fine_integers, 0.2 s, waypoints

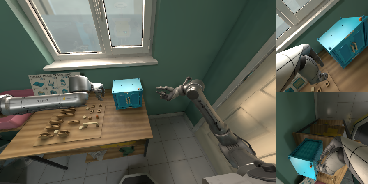R 613 -214 255, 56 83 -4, -2 -3 -100, 7, tips 16 33 134, 17 68 136, 7 47 80, -11 43 71. L 619 188 228, 3 -1 -100, -99 17 -3, 13, tips 15 -30 134, 16 -72 136, 7 -47 81, -11 -44 72. Base. Head -7 42. Camera 138 -10 693, 73 -9 -67, -12 -99 0
61330,-21354,25474,-15548,4763,-4598,744,1574,3349,13423,1688,6755,13571,694,4671,7972,-1072,4336,7131,61909,18772,22760,-20137,23850,-407,1263,1526,-3047,13408,1613,-7151,13605,664,-4709,8056,-1115,-4368,7160,0,0,0,-1180,7377

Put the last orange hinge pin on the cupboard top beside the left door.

61377,-21403,25542,-15536,4619,-4510,768,1572,3439,13422,1670,6817,13562,689,4677,7982,-1074,4335,7140,60629,24965,14760,-20256,23758,-371,1349,1512,-3063,13406,1591,-7220,13643,656,-4694,8049,-1114,-4368,7170,11,-80,-3,-1176,7376
